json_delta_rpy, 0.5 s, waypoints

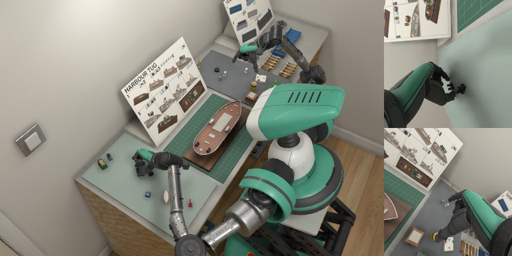R 468 -346 176, 1 1 -100, 100 -1 1, 72, tips 15 -12 123, 15 105 124, 6 44 74, -9 40 66, -21 39 60. L 600 290 21, 42 52 -74, -78 63 1, 18, tips 15 -24 124, 15 -72 125, 6 -43 74, -10 -40 65, -21 -39 59. Base. Camera 26 771 1155, 35 -53 -77, -84 -55 0

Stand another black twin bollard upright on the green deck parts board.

{"right": {"position": {"x": 0.2, "y": 0.0, "z": -0.1}, "thumb": {"thumb_x": -0.2, "thumb_y": 0.3, "thumb_z": 0.1}, "index": {"index_x": 0.4, "index_y": 0.2, "index_z": 0.5}, "middle": {"middle_x": 0.0, "middle_y": -0.1, "middle_z": 0.5}, "ring": {"ring_x": -0.1, "ring_y": -0.4, "ring_z": 0.4}, "little": {"little_x": 0.3, "little_y": -0.4, "little_z": 0.2}}, "left": {"position": {"x": -2.7, "y": -3.7, "z": 5.0}, "rotation": {"roll": 0.0, "pitch": 0.1, "yaw": 0.0}, "grip": 0.17, "thumb": {"thumb_x": -0.4, "thumb_y": -0.4, "thumb_z": -0.2}, "index": {"index_x": -0.2, "index_y": 2.5, "index_z": -0.1}, "middle": {"middle_x": 0.1, "middle_y": -0.1, "middle_z": -5.6}, "ring": {"ring_x": 0.0, "ring_y": -0.3, "ring_z": -4.3}, "little": {"little_x": 1.1, "little_y": -1.2, "little_z": -3.6}}}
